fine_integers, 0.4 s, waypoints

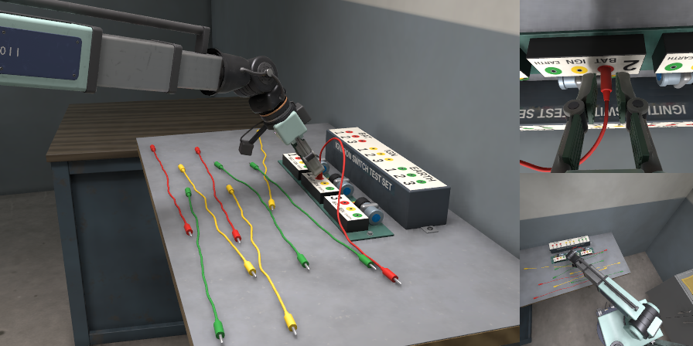R 758 277 59, 56 0 -83, 0 100 0, 19. Base. Camera 343 -805 478, 25 90 -35, 96 -27 0
75803,27742,5927,0,25512,-16,1882,0,0,0

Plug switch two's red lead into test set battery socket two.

71638,26705,14061,-1567,26529,349,1881,2,-2,0
